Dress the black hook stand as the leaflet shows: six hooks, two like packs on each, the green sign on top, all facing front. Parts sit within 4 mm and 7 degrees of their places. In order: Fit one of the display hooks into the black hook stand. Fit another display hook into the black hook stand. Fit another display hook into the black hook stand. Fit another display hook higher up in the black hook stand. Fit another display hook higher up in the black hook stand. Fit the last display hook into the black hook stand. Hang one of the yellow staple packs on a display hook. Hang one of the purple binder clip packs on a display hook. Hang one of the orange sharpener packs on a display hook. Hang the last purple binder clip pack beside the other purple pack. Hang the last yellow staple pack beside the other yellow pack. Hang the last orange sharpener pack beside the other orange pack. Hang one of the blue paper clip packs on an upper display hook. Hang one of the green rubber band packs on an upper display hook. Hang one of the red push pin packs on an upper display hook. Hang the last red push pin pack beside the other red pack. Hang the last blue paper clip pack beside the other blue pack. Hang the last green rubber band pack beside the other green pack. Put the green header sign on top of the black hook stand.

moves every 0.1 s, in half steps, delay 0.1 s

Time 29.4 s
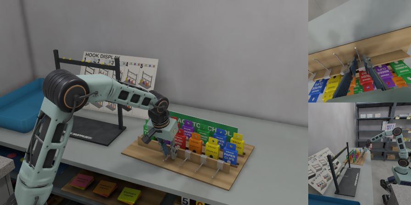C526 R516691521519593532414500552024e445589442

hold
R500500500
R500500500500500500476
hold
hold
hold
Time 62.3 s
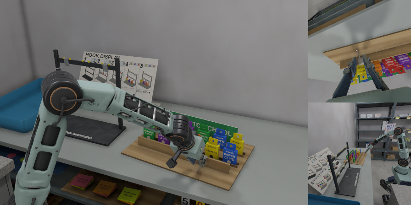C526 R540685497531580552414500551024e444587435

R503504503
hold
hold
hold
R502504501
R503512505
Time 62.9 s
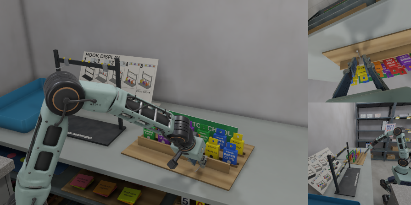C526 R540686497531580552414500552024e445587436

R507518511
R507520513
R507518513
R505516511
R504512507
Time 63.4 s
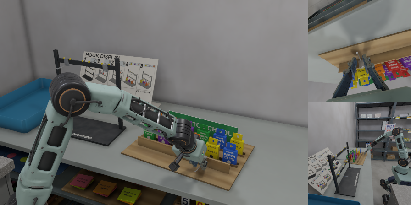C526 R542691500531580552414500552024e449589438

R503506503
R502502501
hold
R500500500500500500476
hold
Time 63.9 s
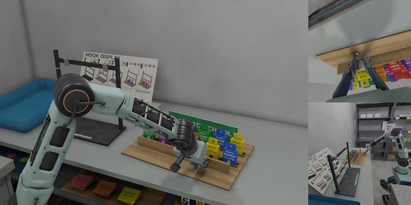C526 R542692501531580552414500552024e450590438

hold
hold
hold
hold
hold
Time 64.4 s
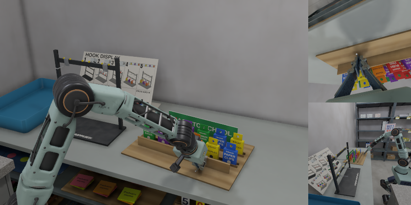C526 R542692501531580552414500551002e450590438

hold
R500490500
R500478500
R498466500
R497458503
R491446506
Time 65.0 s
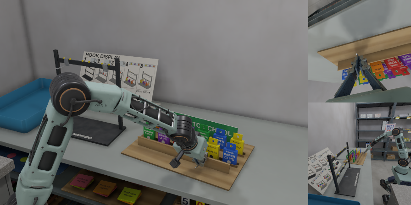C526 R542685501531580552414500552002e446588437

R483438513498498500500
R465428525496498501500
R450422538493500504500
R438424547493498504500
R432432550493498504500
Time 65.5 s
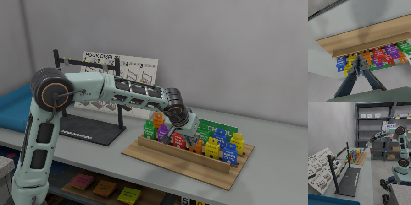C526 R532666509529583548414501551002e435584436

R427434554493498506500
R425438554493496506500
R425440552493496504500
R423442553495496503500
R421444553497496503500
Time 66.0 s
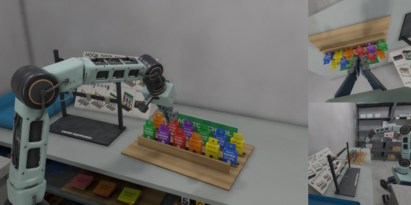C526 R511649524526586543413501549002e427583435

R421446553497496503500
R419448554497496503500
R417450554
R415450555500496502500
R416452552500496502500
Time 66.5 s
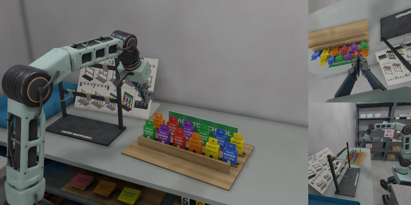C526 R489634538523588542411501546002e423582436

R414454551
R412456551502496501500
R412460550506496499500
R412462551506496499500
R410464552506496499500
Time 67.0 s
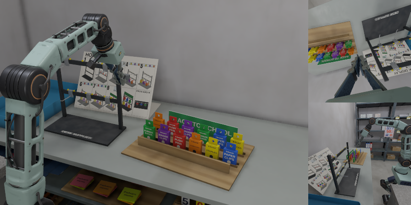C526 R465622552522586545410500544002e421583440

R408470552506498499500
R404474553508498498500
R407478555508498498500
R410486558508496498500
R410492560508496498500
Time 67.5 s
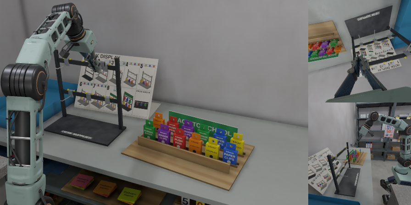C526 R440616567523583550409500542002e418585448

R415498561508498498500
R423504561508500498500
R444510556506500499500
R466510546
R487506530502498500500
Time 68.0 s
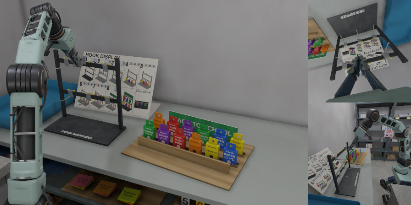C526 R422617582524581554409500542002e414590461

R498504515
R501500506502500500500
R501500504
hold
hold
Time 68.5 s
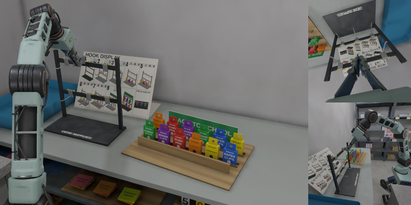C526 R422618585525580555409500541002e414591463

hold
R502504508
R505506513502500501500
R507508519
R506506517
R504508515
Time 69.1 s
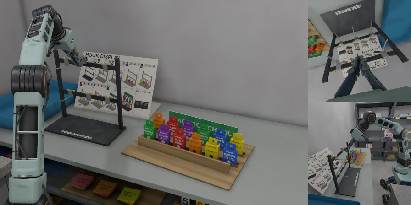C526 R423619588524580555409499541002e414592466

R504508509
R503512503
R502516501
R500520502
R500522500500500502500
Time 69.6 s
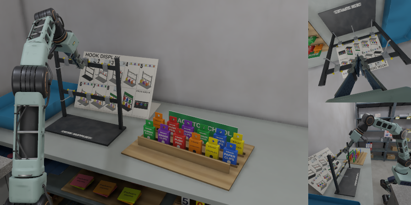C526 R423623589524580556409499541002e414592466

R500518500
R500510500
hold
hold
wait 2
R500504500498500500518
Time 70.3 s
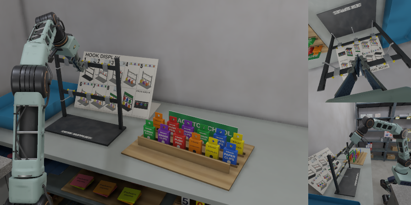C526 R423625589524579556409498541002e414591464

hold
R500502502
hold
hold
hold
R499494496
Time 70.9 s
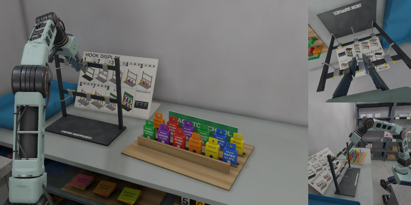C526 R423626589523580555409498541024e415592465

R496486491
R495472479
R497458464
R512452449498500500500
R536460439494500501500
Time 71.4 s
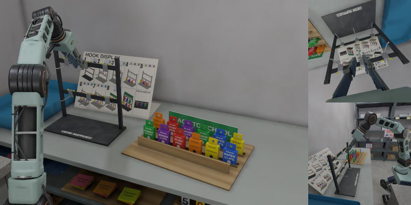C526 R423617582523580555409498541024e415589459

R562478435491500504500
R580492434491500504500
R589504438489502505528
R593514443487502505500
R596524448487502505500
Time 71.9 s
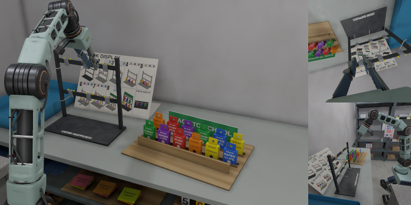C526 R445615564520586548409498542030e420585448

R595528451487502505500
R597532450488504503500
R597536452488504503500
R594538455490504502500
R594540457492504500500
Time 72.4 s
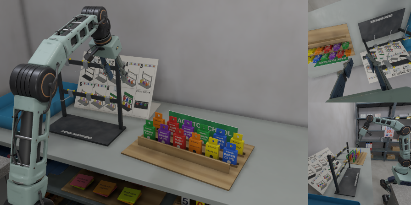C526 R471624551518591538410499545052e425585446

R594540455
R594540455500504498500
R594542457503504497500
R592544458505504495500
R592542456507504494500
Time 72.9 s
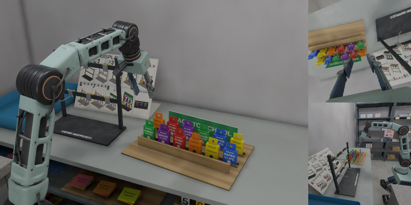C526 R497636539520590538412500547052e429585443

R590542456511504493500
R592544456512504491500
R590544456512504491500
R590544456513504493500
R592546456513504493500
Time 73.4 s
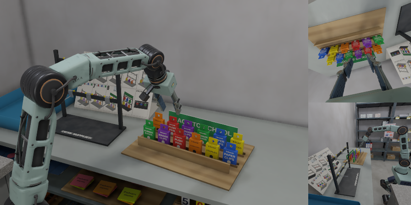C526 R521648527527584546413500550052e434585439

R592546458513502493500
R592548458511502493500
R591550460511502493500
R585552468509502494500
R571548478505502497500
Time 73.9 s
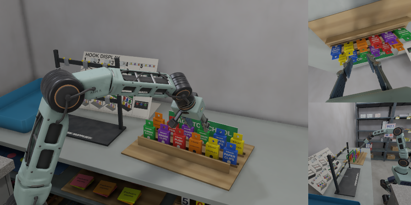C526 R546662516532578554414500551052e446589439

R552542493e548520500
R532530502501500498500e533516500
R517518504
R506510507
hold
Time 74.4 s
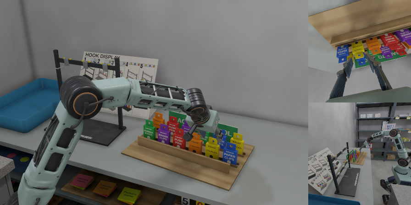C526 R554669516533577555414500551052e454593440

hold
R500500500
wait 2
R503506503
R506512507
R507516511
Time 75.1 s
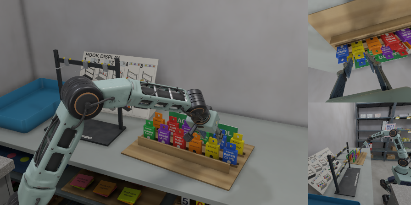C526 R555671517533577555414500551052e455593441

R507518513
R509518512
R509516510
R504510507
R501506504
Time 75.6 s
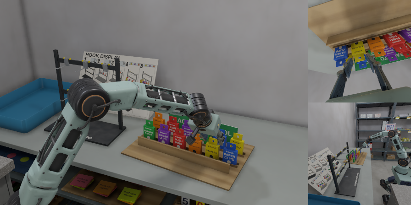C526 R557675520533577555414500551052e458595443

hold
hold
R500500500502500500475
hold
hold
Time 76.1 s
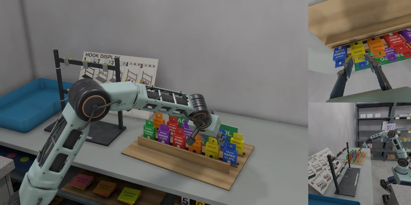C526 R557676520533576556414500551041e458595443

hold
hold
hold
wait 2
R500490500
R498478500499500502500
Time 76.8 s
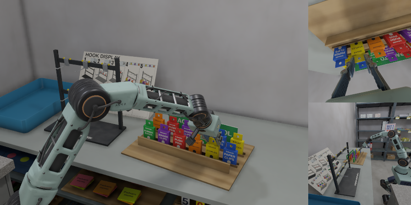C526 R557675520533576556414500551034e458595443

R491460498495500503500
R483450496489500505500
R458448496481500507500
R435454496476500510500
R415462505478500510500
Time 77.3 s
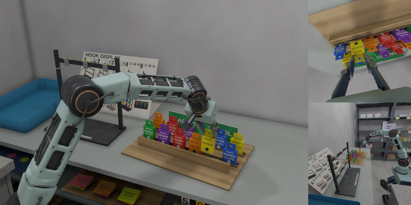C526 R548663519529584546414501551034e451592445

R405472516484498508500
R399480526487498505500
R397488533491498504500
R398492538493498506500
R399496540493498506500
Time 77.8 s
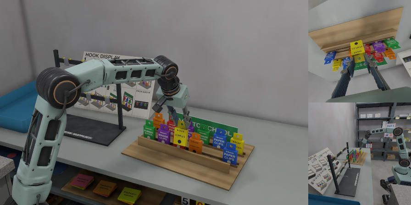C526 R522657526524590536413503550034e437587444

R399498540493496506500
R397500541493496506500
R401502540495498505500
R401504542495498503500
R401502540495496503500
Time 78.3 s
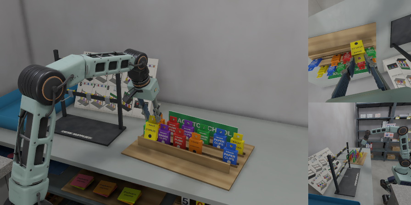C526 R494657537520593532412503548034e428585444

R399504540
R401504540499496504500
R399504540501496504500
R401504540502496501500
R401504540506498499500
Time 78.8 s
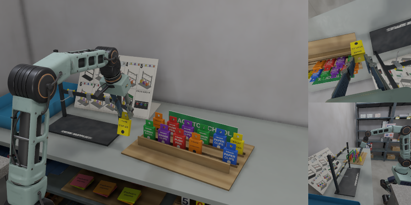C526 R467658548518593532411501545034e423584444

R401506540508498498500
R398506538510496498500
R398506538512496497500
R398506538514498497500
R401508540513498495500
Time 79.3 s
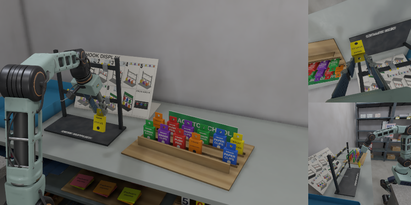C526 R440660559520589541410500543034e417583443

R400508538513498495500
R401508540513498495500
R401508540515498494500
R401508542513498495500
R401508540514498497500
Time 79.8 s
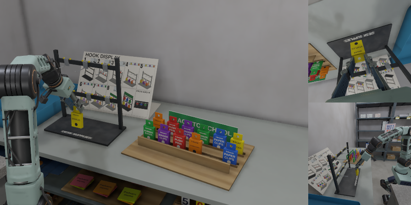C526 R413662570524582552409500542034e412585449

R408508542512498497500
R418508542511498495500
R440504540
R463502532506500499500
R486500524
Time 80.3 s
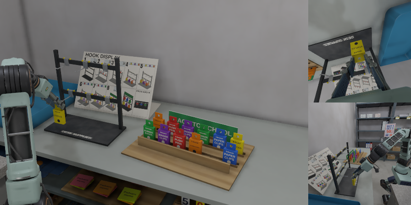C526 R393664581527577558409500541034e405589459

R496500516
R500498508
hold
R500500500
hold
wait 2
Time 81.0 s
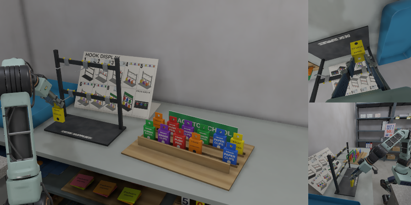C526 R393664583526576559409500541034e405590461

R504494509502500500500
R506490517502498500500
R510490522
R510492522501498498500
R510496522
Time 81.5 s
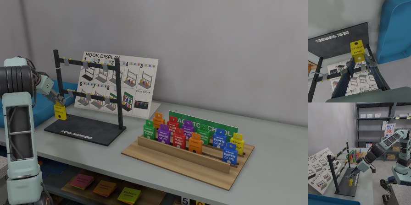C526 R395662587526576560408500540034e405591463

R509502520
R509506520
R509506520
R511504526
R514502531
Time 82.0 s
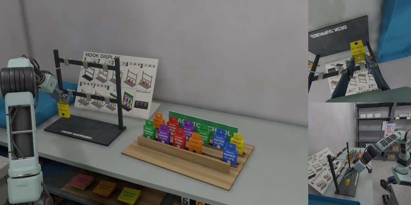C526 R397663593527575560408500540034e405594468

R515502533
R514502531
R510504524
R505504513
R501502506
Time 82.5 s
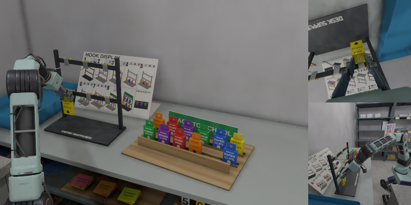C526 R400664600527575560408500540034e406597474

hold
hold
hold
R500500500500500500517
hold
hold
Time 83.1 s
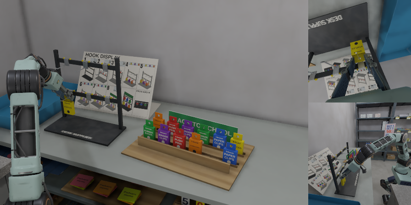C526 R401664600527575560408500540042e406598474

hold
hold
hold
R497496497
R495488489
R497478480
